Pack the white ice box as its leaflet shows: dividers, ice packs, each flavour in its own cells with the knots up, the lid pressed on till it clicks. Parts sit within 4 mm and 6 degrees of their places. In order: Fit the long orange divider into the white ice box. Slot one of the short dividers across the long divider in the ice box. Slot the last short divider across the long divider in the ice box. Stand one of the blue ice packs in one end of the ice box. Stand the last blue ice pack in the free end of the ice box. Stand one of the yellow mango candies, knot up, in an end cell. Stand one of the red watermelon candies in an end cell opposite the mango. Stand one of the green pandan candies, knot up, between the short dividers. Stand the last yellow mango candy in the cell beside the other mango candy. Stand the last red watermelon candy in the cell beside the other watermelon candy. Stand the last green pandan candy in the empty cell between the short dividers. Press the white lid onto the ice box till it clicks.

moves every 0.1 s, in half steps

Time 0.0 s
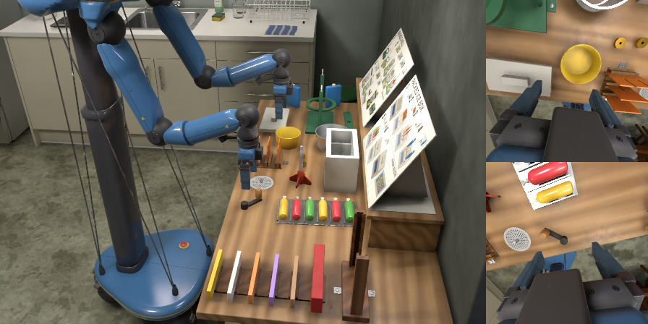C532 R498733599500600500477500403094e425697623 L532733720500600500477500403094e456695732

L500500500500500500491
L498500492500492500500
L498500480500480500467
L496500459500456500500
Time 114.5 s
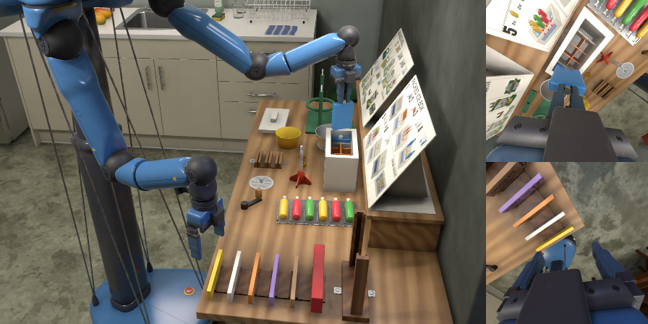C532 R470720504500600500448500415094e408684549 L583695659500600501402500478015e506658661

L488512379498548501500
L484516388500544500500
L484518404500538500500
L487514432500528500500
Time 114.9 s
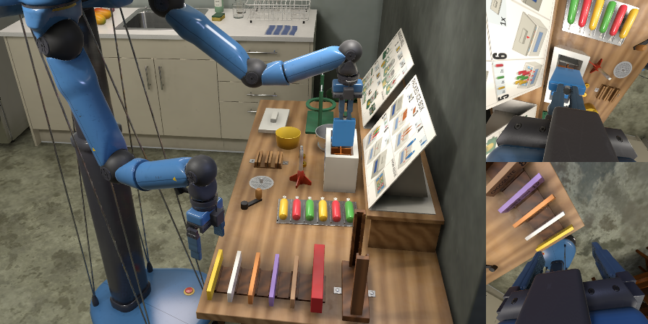C532 R470720504500600500448500415094e408684549 L580699636500600501400500510015e504659649

L492508461500518500500
L496502484
hold
L498498501
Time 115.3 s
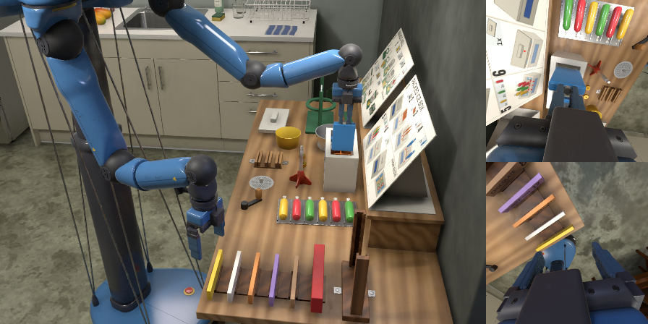C532 R470720504500600500448500415094e408684549 L580700632500600501401500515015e503660647

hold
hold
hold
L500508500497500499500
L501518497
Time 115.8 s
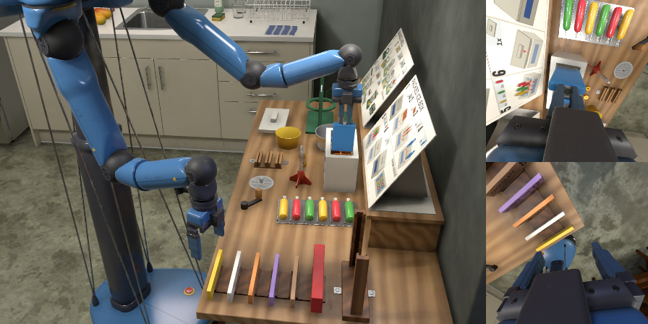C532 R470720504500600500448500415094e408684549 L580700632500600500401500515015e503660647

L499528498
L499534498
L498540496
L498542496
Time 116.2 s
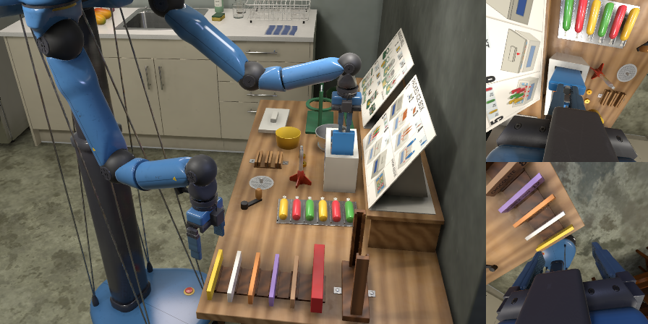C532 R470720504500600500448500415094e408684549 L580708631500600499401500515015e502661647

L499542498
L500542500
L500552500
L500564500
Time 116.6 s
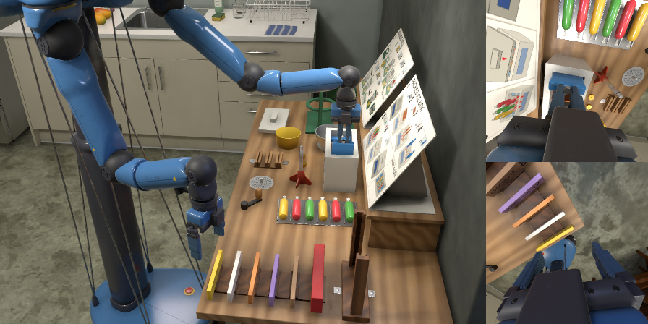C532 R470720504500600500448500415094e408684549 L580719631500600499401500515015e501662647

L498564501
L500558500
L500542500
L497526499
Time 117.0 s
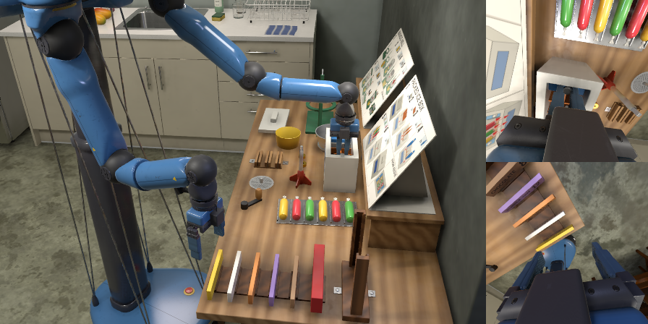C532 R470720504500600500448500415094e408684549 L580732631500600499401500515015e502661647

L497512499
hold
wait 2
L500498500500500500510
L500498500500500500509
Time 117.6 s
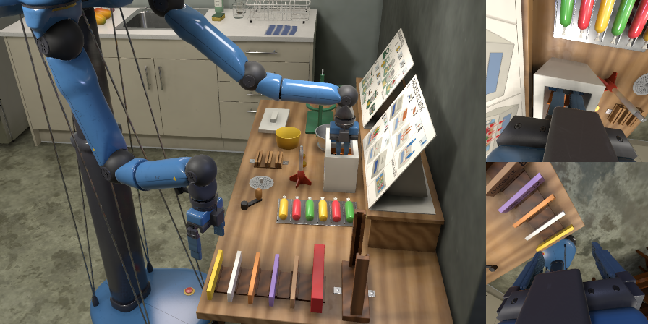C532 R470720504500600500448500415094e408684549 L580734631500600499401500515015e502661647

hold
L498498501
hold
hold
L500498500
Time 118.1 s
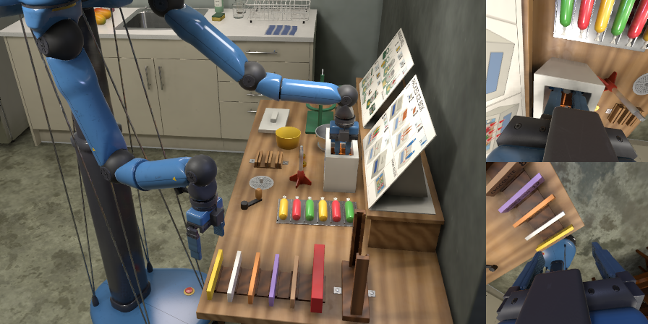C532 R470720504500600500448500415094e408684549 L579734631500600499401500515024e502661647

L502486504
L501470506
L495458507500488500500
L489452504500472500500
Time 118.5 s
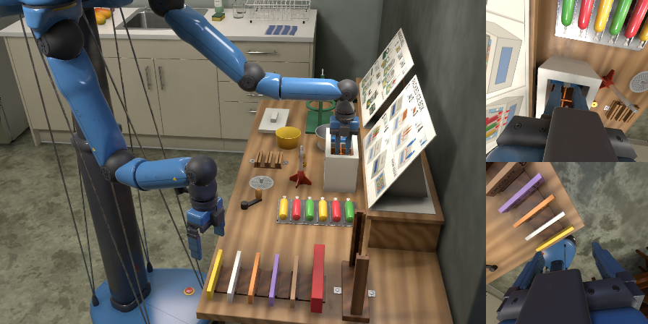C532 R470720504500600500448500415094e408684549 L579728632500600499401500511024e501663648

L476458497502448499500
L463472491503424501497
L453482485501410502500
L445488482501404502500
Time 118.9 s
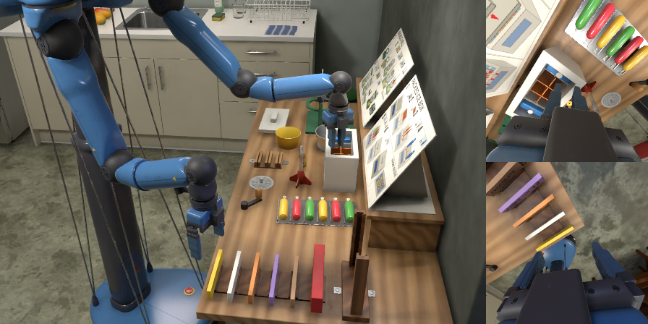C532 R470720504500600500448500415094e408684549 L572721630501600501409501460024e494669647

L439496481502402504500
L437506480502400504497
L437516480502400504500
L437522477502402504500
